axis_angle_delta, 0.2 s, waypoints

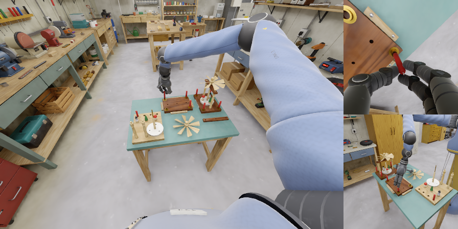R 981 -122 113, 38 -2 -92, 72 63 28, 1, tips 0 -14 176, 15 13 178, -15 5 175. Base. Camera 138 -20 698, 69 -13 -71, -19 -98 0

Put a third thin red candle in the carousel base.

position: 0.0 -0.2 -0.6; rotation: -0.24 -0.95 0.22 0.2; gripper: 0.0; thumb: 0.0 0.6 -0.2; index: 0.0 -1.0 -0.4; middle: 0.0 0.0 0.0
base: 0.0 0.0 0.0
